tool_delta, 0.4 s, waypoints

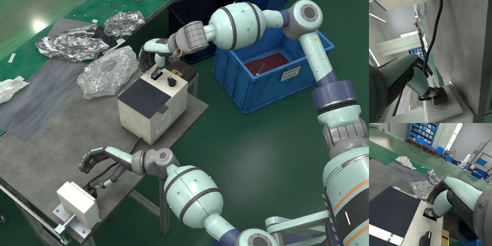R -70 931 868, -21 97 -9, -78 -11 61, 19, tips 14 30 124, 21 64 125, 4 65 126, -12 65 122. L -211 1013 546, -78 40 -48, 53 4 -84, 40, tips 19 -21 124, 21 -76 125, 4 -77 125, -13 -77 122. Camera 1088, 3 81 59, 100 -4 0

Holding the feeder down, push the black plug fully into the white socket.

R499502511500498500508t493492500i500500499m500499500r500500500 L492508531501499500512t485512500i500500500m500500500r500500500
